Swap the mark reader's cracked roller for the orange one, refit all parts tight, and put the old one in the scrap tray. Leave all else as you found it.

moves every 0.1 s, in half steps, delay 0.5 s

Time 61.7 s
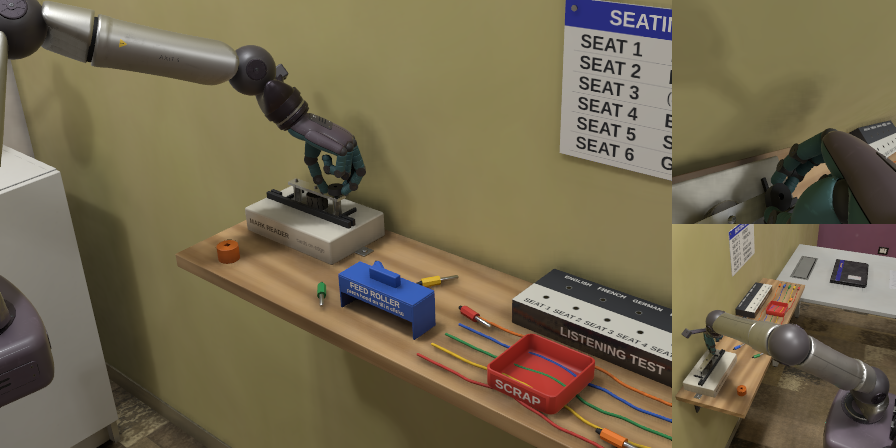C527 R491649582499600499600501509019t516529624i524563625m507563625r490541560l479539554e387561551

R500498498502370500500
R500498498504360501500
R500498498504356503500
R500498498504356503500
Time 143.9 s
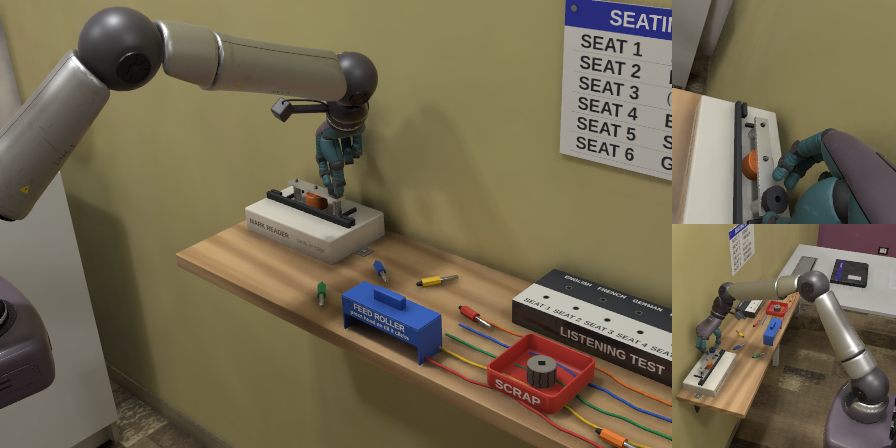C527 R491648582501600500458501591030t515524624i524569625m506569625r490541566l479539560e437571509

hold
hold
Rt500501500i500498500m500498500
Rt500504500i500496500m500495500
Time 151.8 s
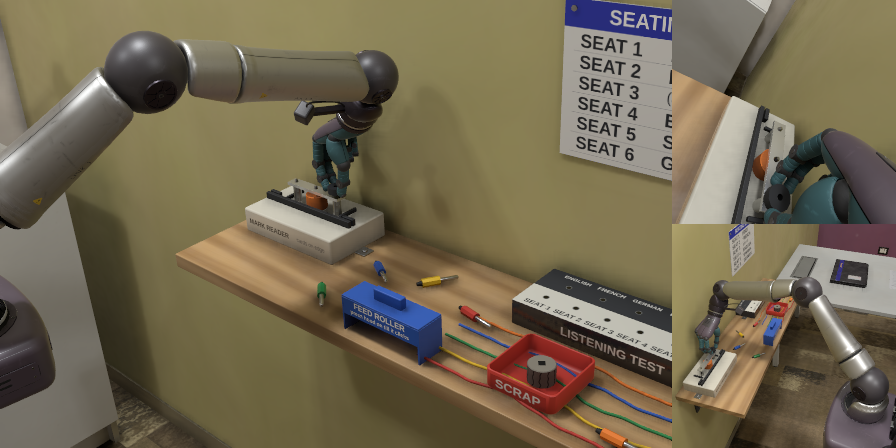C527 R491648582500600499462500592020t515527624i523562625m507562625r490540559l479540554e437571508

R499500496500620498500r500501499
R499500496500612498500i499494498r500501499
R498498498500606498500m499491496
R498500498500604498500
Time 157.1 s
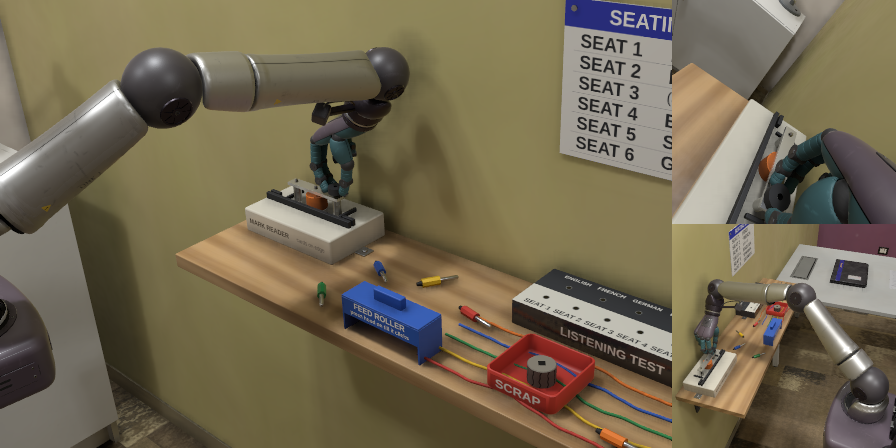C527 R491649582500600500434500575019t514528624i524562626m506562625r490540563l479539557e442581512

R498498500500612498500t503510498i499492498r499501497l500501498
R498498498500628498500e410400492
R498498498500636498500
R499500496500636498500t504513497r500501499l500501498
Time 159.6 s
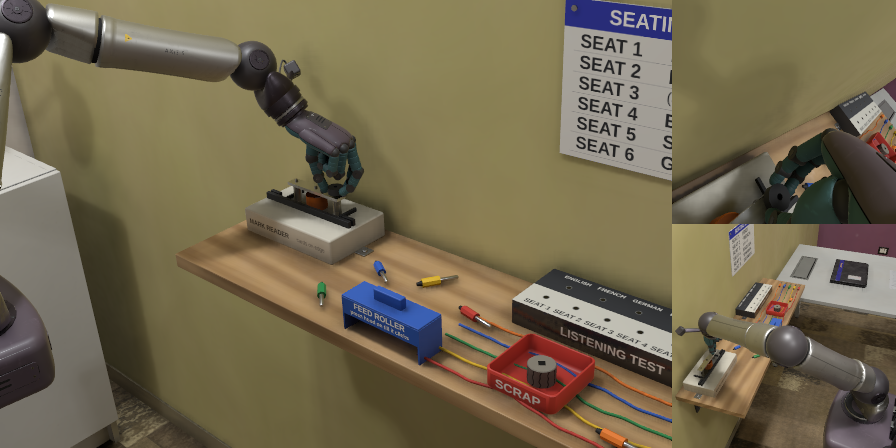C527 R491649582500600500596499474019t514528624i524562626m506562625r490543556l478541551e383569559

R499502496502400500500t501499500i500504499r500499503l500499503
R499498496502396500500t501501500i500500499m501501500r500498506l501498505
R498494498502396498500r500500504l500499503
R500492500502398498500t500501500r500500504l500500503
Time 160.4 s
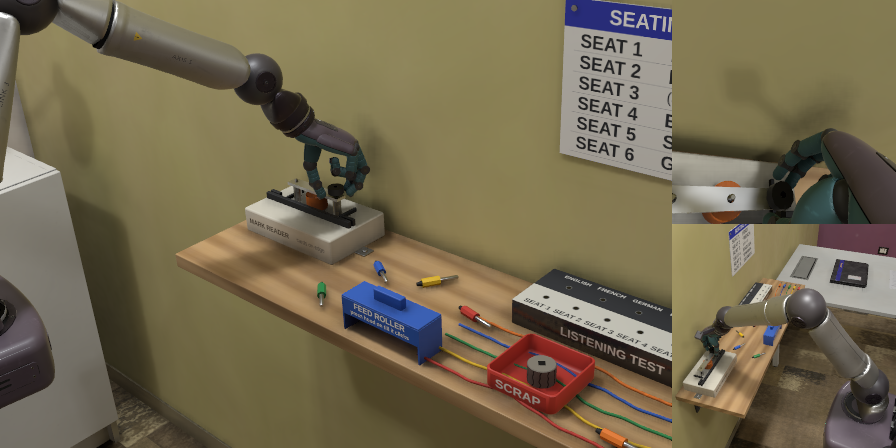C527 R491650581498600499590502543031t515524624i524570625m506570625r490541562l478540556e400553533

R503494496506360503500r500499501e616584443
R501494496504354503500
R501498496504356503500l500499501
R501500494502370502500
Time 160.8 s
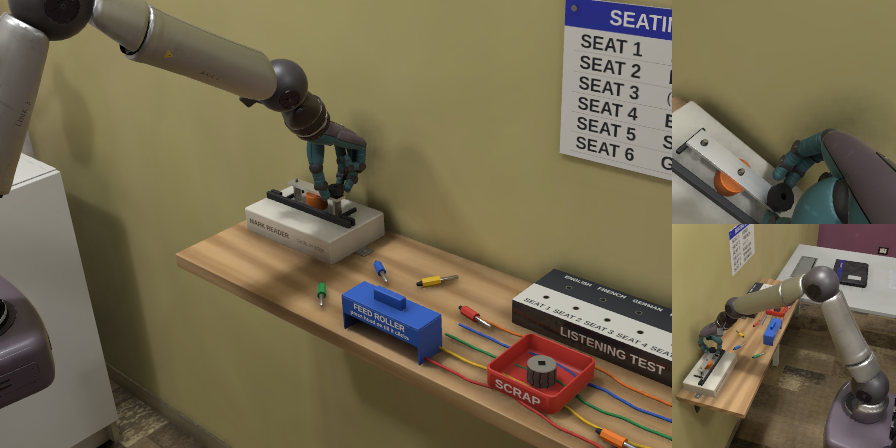C527 R491649582500600498551502586030t515524624i524570625m507569625r490541565l478540558e417553512

R499502494502394502500
R497502494499430504500
hold
R497500496500486502500
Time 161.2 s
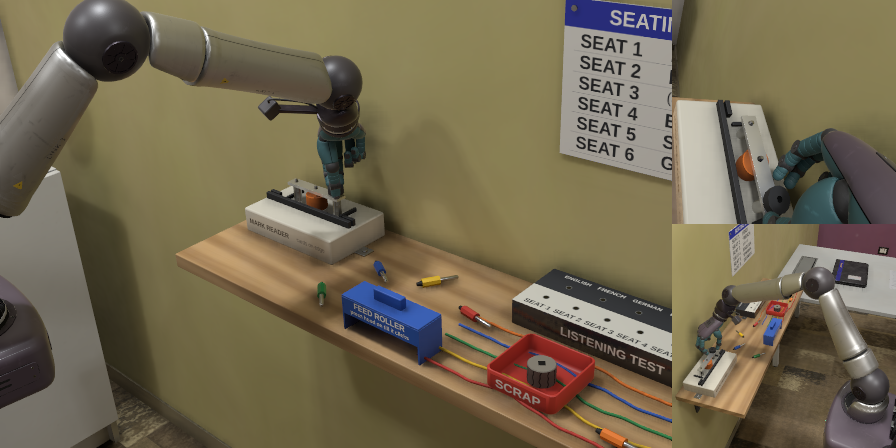C527 R491648582501600499476501597031t515524624i524570625m507569625r490540566l479539559e434567506

hold
hold
Rt500501500m500498500
Rt500505500i500496500m500495500
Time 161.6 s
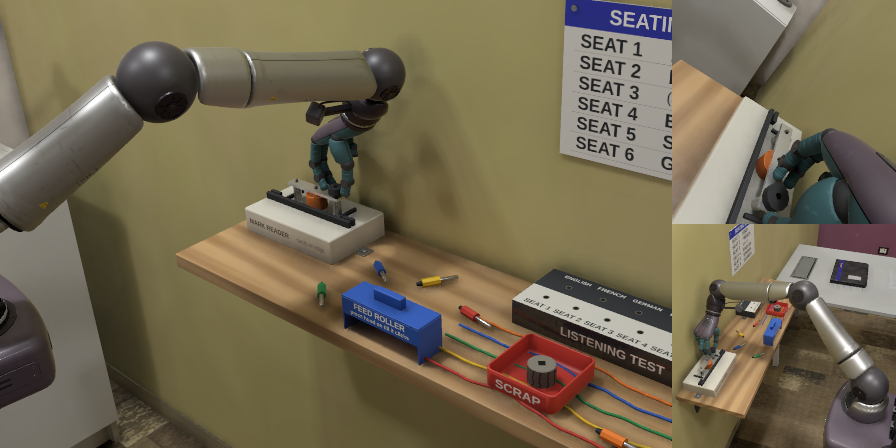C527 R491649582500600500435500576031t515524624i524570625m507569625r490540566l479539560e442580512

Rm500495500
Rt500504500i500496500m500495500
Rt500499500i500496500m500495500
Ri500496500m500499500
Ri500495500
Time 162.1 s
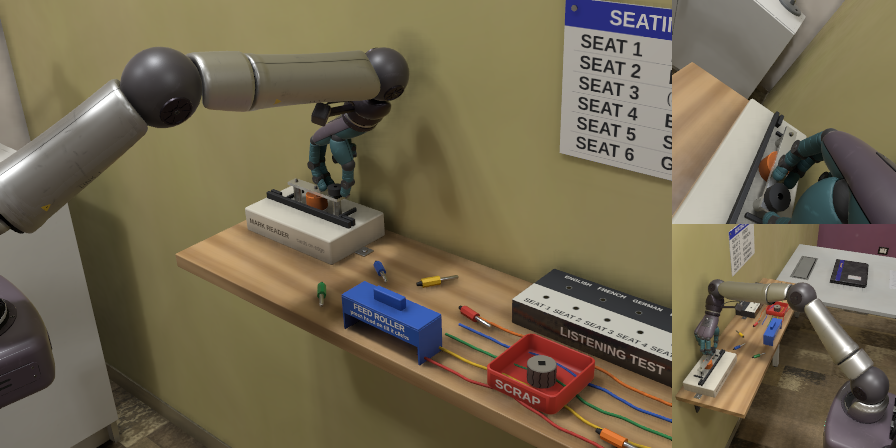C527 R491649581500600500434500575029t515525624i524570625m507568625r490540566l479539560e442580512

Rt500505499i499499499m500496498
Rt501511498i499497499m499494498r500500498l501501498
Rt501511498m499494498r500500497
Ri499495499l501500497
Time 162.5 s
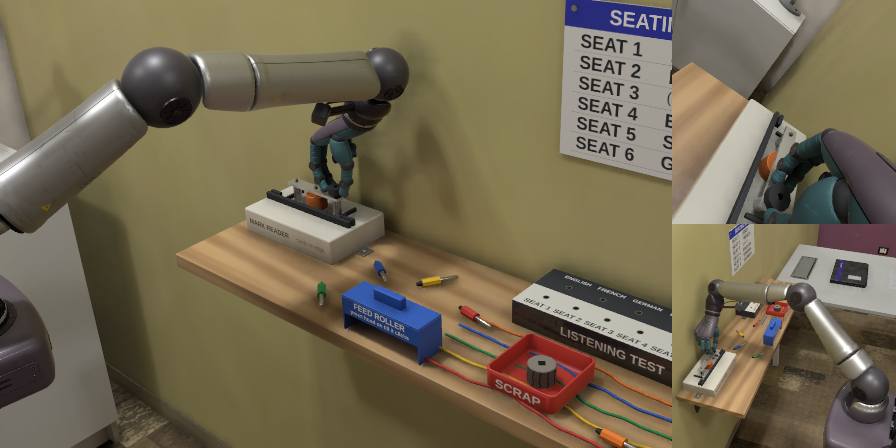C527 R491649582500600500434500575022t515526624i524564625m507564626r490540566l479539560e442580512

R498498500500510500500m500494498r500500497l500500497
R498498500500526500500r500500497
R498498500500548500500r500500497l500500498
R498498498500572500500r500500497l500501498
R498498500500596500500
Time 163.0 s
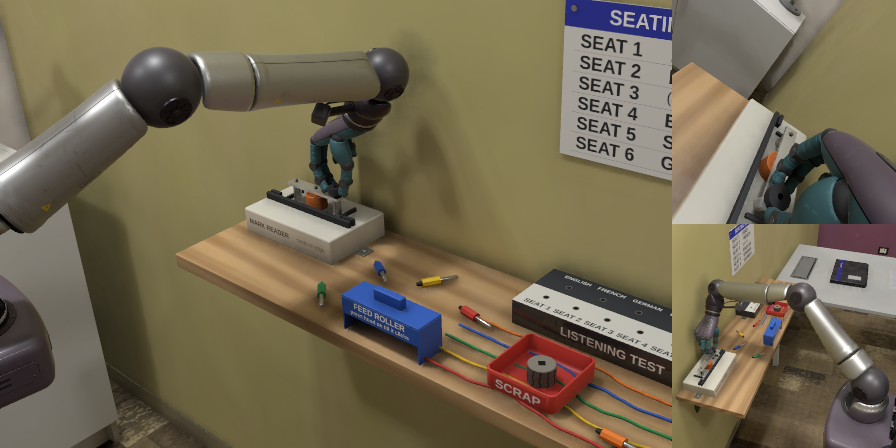C527 R491649581500600500434500575019t515529624i524564625m506563626r490540563l479539557e442580512

R498498498500616498500t500510497r500501497l500501498
R498498498500630498500
R498500498500638498500
R498500498500634498500t502512497i500495498m500494498r499501499l500501498
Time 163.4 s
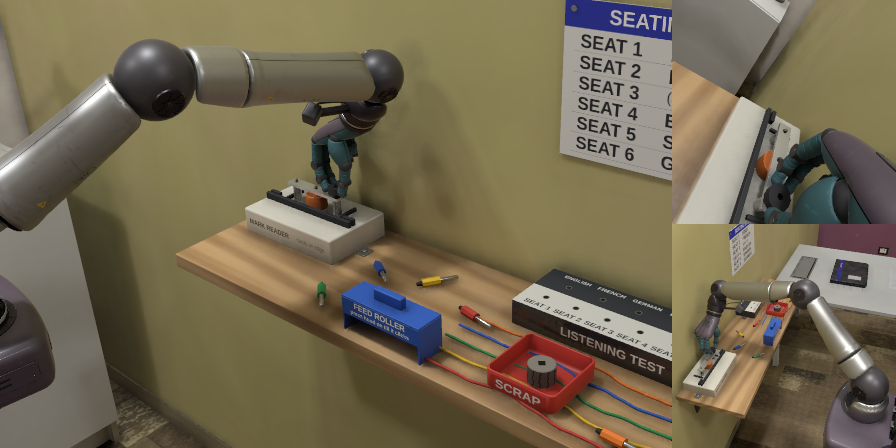C527 R491649582500600500451500587019t515528624i523563625m506562625r491540560l479540554e440575508

R499500496500626498500t503514496m500493497
R499500496500616498500i499494498r499501499
R498498498500608498500r500502499
R498498498500604498500m499492497
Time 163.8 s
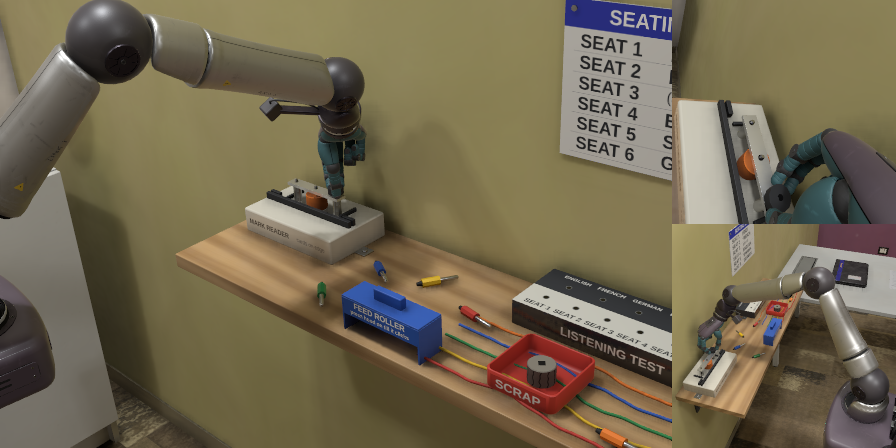C527 R491649582499600499515501599019t513528624i523563625m506562625r491541557l479541552e427559506

R498498498500604498500e379528655
R498498498498608498500
R500496498498614498500
R500494500497608496500
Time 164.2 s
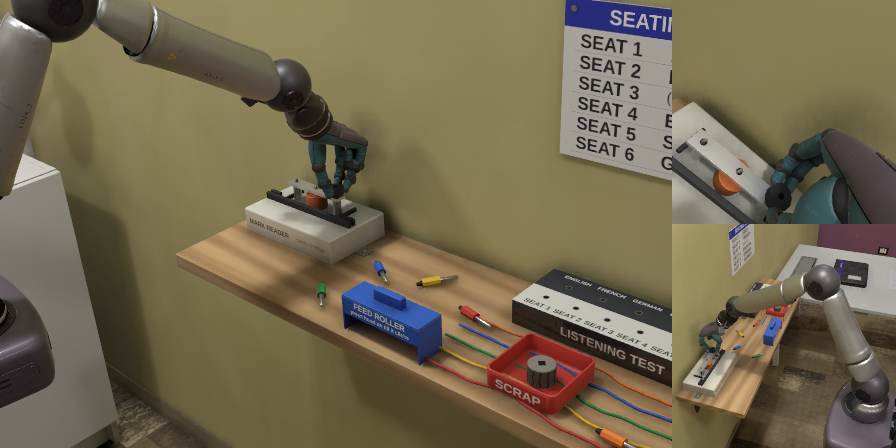C527 R491649581499600499573501569019t514529624i524563625m506563625r490542556l478542551e410551519

R498494502497594496500
R498494502497564496500
hold
Rt501512497m500494498
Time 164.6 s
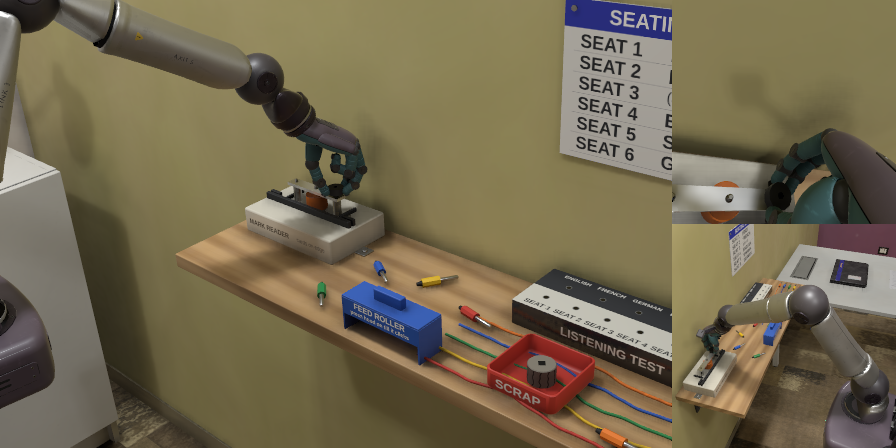C527 R491649581498600501598502517018t515529624i524564625m506562625r490543556l478542551e392557543

Rt501509498i499495499m501495498
hold
hold
hold
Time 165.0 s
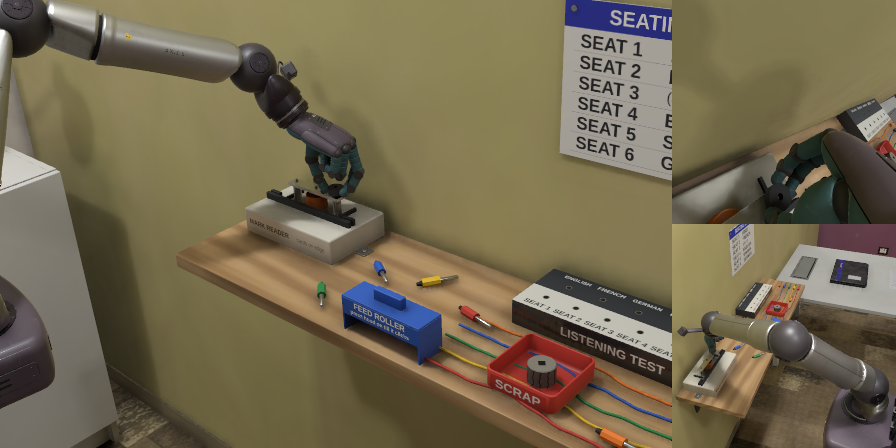C527 R491649582500600500597500476018t514529624i524563625m505562625r490543556l478542551e384568557

R498498498500496500500t501508498i499496499m500496498
R500498498500488500500t501503499i500499499m500498499
R500498498500466500500t500499500i500501500m500501500
R500498498500442502500t500497500i500503500m500503500
R500500498500418502500t500495500i500504500m500505500
R498500498500402502500
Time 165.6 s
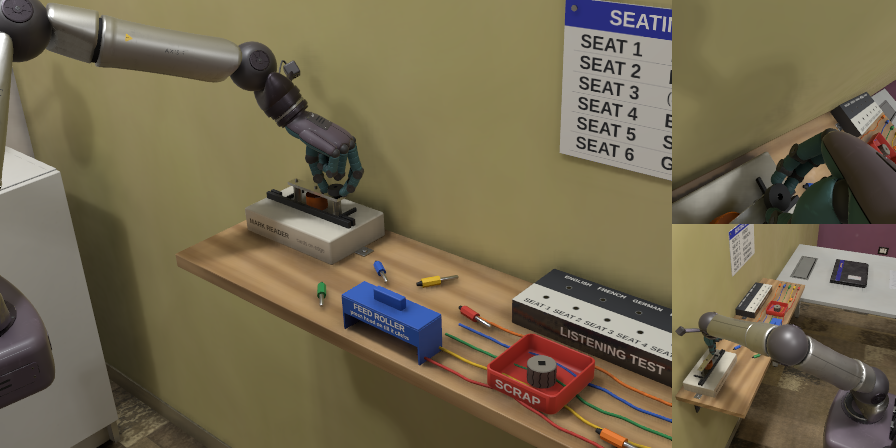C527 R491649582500600500597500474019t514529624i524564625m507562626r490543556l478542551e384569558

R499500496502394500500t500499500i500502500m500503500
R498496498502394498500i500501500m500502500r500499502l500499501
R498492498502396498500i500501500r500498506l500498505
R500490500502396498500t501500500r500498504l500499504
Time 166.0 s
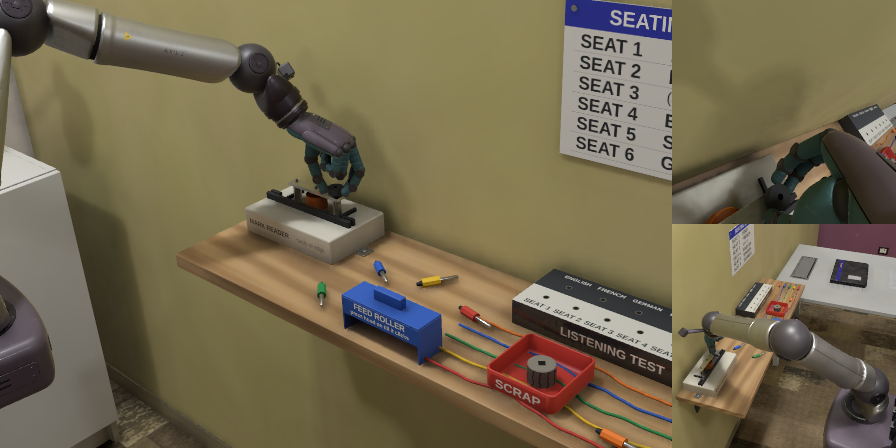C527 R491649582500600499600500493024t514527624i524566625m506565626r490543556l478542551e387562551

R500490500502390498500r500499506l501499506
R500492498504382501500r500499505
R500494498504370501500l501499504
R501494496506362503500r500500502l500500502e618582435
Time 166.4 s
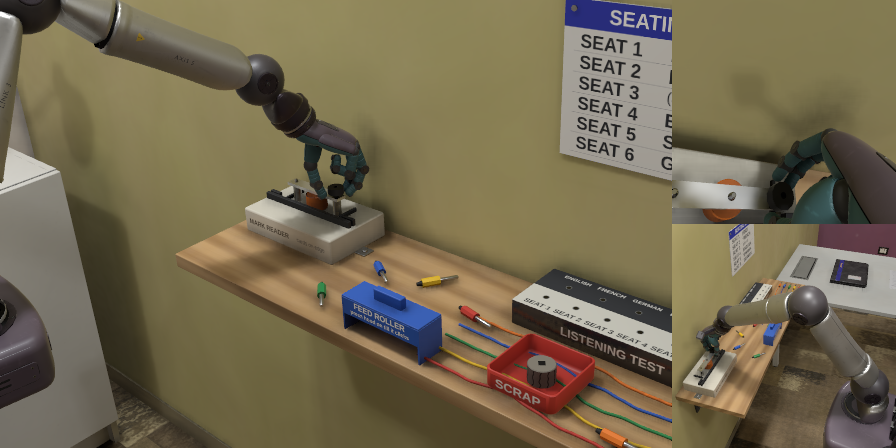C527 R491650582499600499588502548029t514524624i524569625m506569626r490542557l478541551e403552528

R501496496504354503500r500500501l500500501
R501496496503352504500
R501500494501366504500
R499502494501388504500
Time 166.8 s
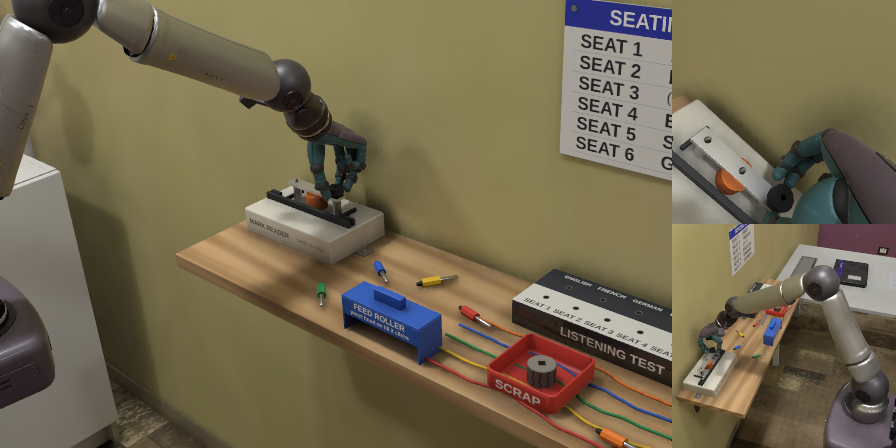C527 R491649582500600497545502589030t515524624i524569625m506569626r490540564l479539558e421555509

R497502494500424502500
R497502494500458502500
R497500496
hold
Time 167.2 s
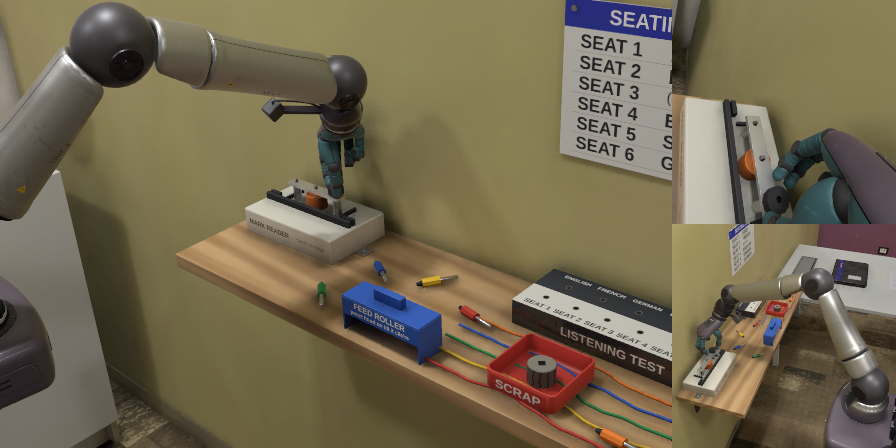C527 R491648582501600499469501595031t516523624i524569625m506569626r490540566l479539559e438571507

hold
hold
hold
hold
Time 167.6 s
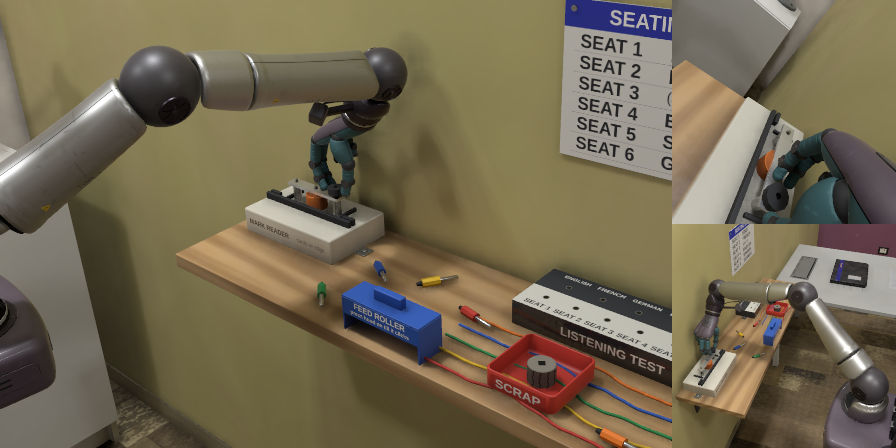C527 R491649582501600500434500575030t515524624i524569625m506569626r490540566l479539559e443581512

R498500500
R498502500
hold
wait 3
Rt500504500i500496500m500494499
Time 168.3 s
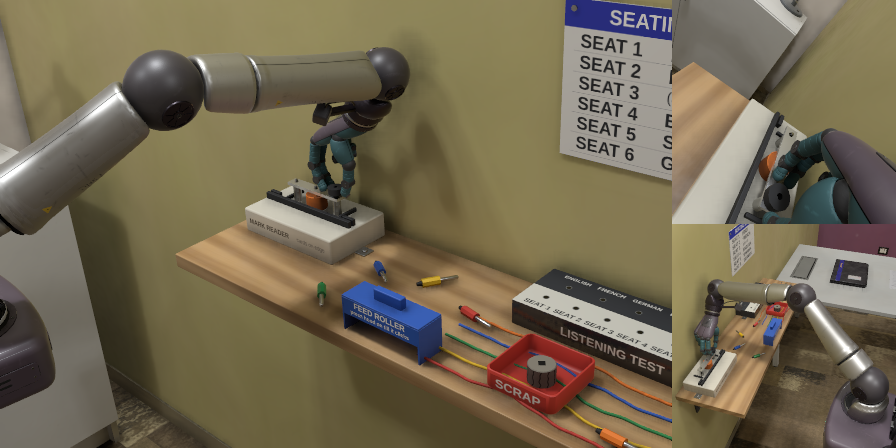C527 R491649582500600500433500574030t515524624i524569625m506569626r490540566l479539559e443581512

hold
Rt500504500i500495500m500494500
Rt500501500i500495500m500495500
Rt500498500i500495500m500498500
Rt500502500i500499500
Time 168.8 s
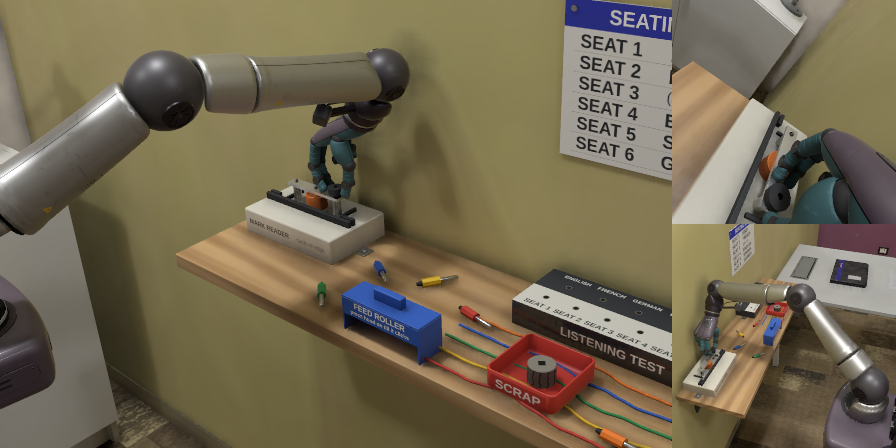C527 R491649582500600500433500574029t515525624i524568625m506568626r490540566l479539559e443581512

R498498498t500509498i499498499m500497498r500500499l500500499
Rt500511498i499496498m500496498r500500497l501500497
R498498498500506500500
R498498498500522500500i499494498m499494498r500500497l501501497
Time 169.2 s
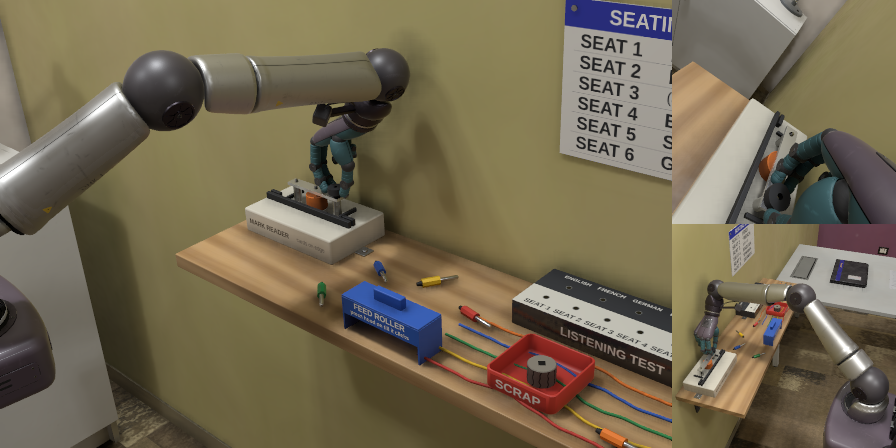C527 R491649582500600500433500574022t515526624i524563626m507563626r490540566l479539559e443581512

R498498498500542500500t501509498r500500497l501500498
R498498498500568500500i499495499l500500498
R498498500500590500500m500495499r500500497l500500498
R498498500500614498500
R498498500500628498500r500501497l500501498
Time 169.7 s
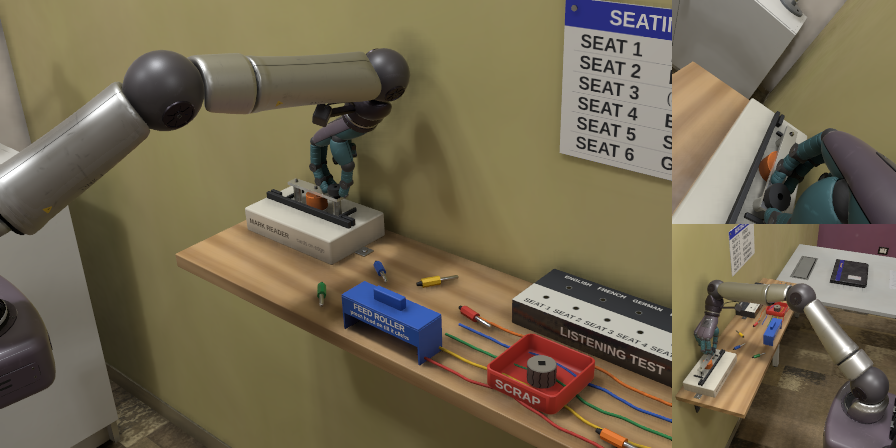C527 R491649582500600500434500575020t515528624i524563625m507562625r490540563l479539557e442580511

R496498497500638498500t502511497m500496498l500501498
R496500497502636498500t502513497i499495499
R496500497502628498500t503514496i499494498m500495497r499501499l500501499
R496500497502618498500m500494497l500501499
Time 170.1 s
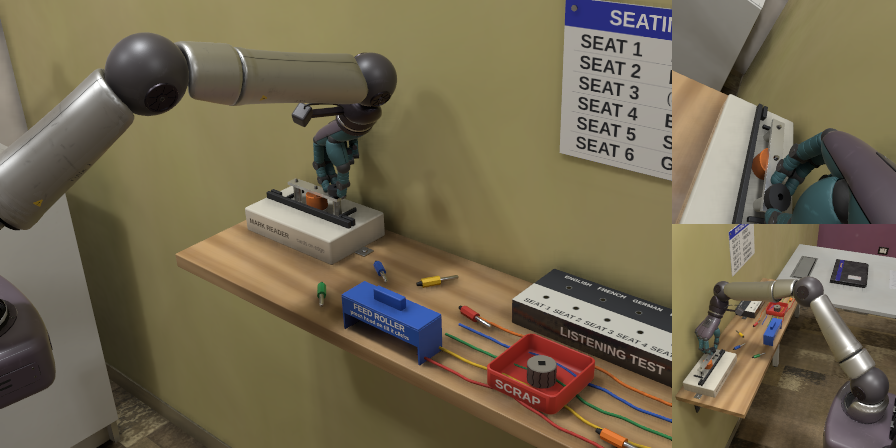C527 R491649582500600499466501594019t514528624i524563625m506561625r490540560l479540554e436569505

R496498497500610498500
R496498499500604498500i499493498m500493498r500501499
R498498500500602498500t504512497
R498498500498606498500
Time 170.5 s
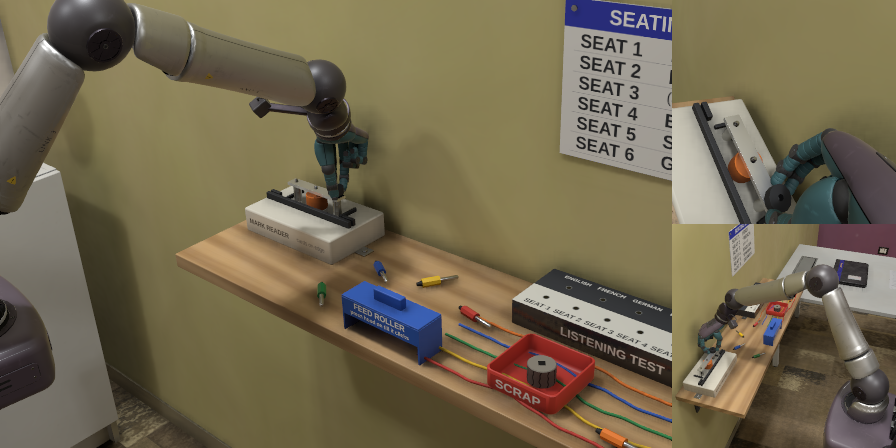C527 R491649582499600499537501593019t513528624i524562625m506561625r490541557l479541552e420555509

R498498500498612498500e383574670
R498496502496610497500
R496494503496598497500
R496494503497574496500
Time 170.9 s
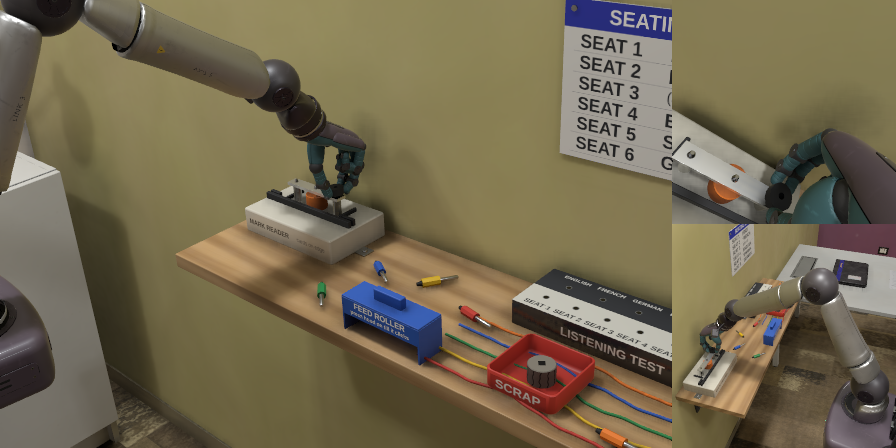C527 R491650581499600500583501555018t514529624i524563625m506562625r490542556l478542551e403552528

hold
R498496502498520498500
R498496502
hold
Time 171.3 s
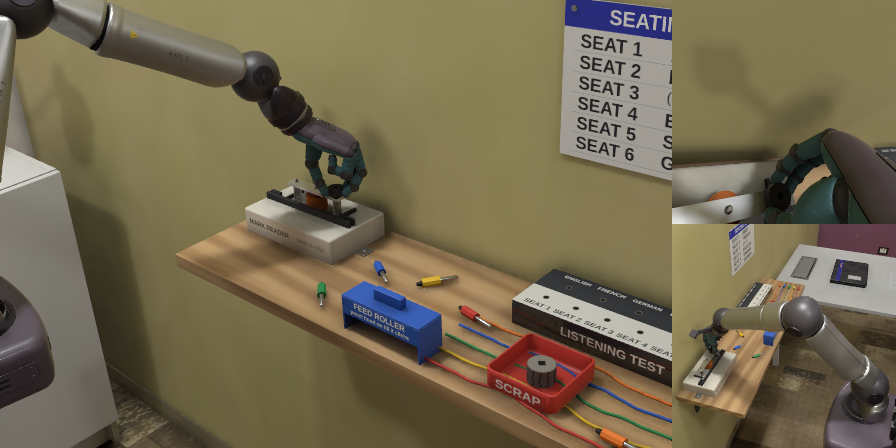C527 R491650581499600501600501499018t515529624i524563625m506561625r490542556l478542551e387563552

hold
R498496502500496500500t502509498i499495499m500495498
R498496502500488500500t501503500i500498500m500499500
R498496500500464502500t500499500i500501500m500501500
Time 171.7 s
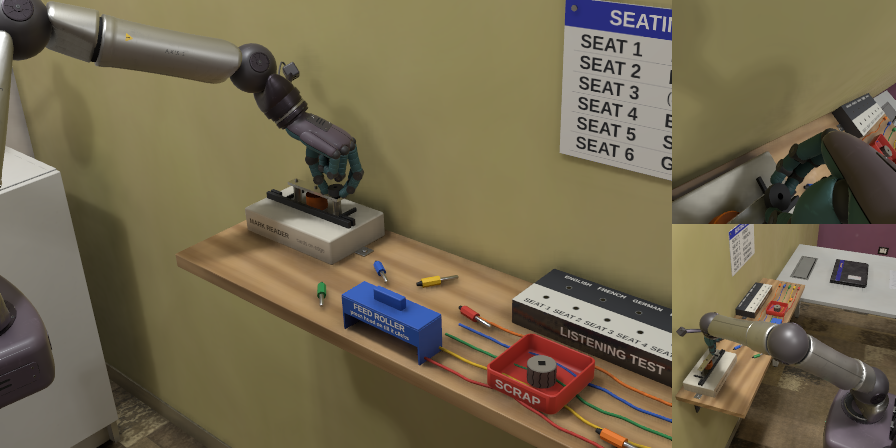C527 R491649581500600500597500474019t515529624i524563625m506562625r490542556l478542551e384568558

R498498500500438502500t500497500i500503500m500503500
R498500500500412502500t500495499i500504499m500504499
R498500500500396500500t500496500
R498498498500392500500t500499500m500502500
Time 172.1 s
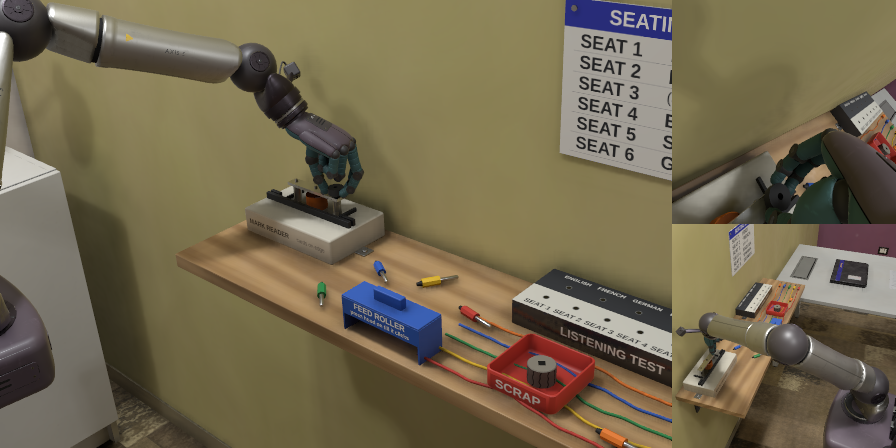C527 R491649581501600500597499475020t515528624i524564626m506562626r490542556l478542551e384568557

R498494498502394498500i500502500m500502500
R498492498502398498500m500503500r500498503l500499501
R500492500502398498500r500498506l501498505
R500492500502396498500m500501500r500499505l500499504
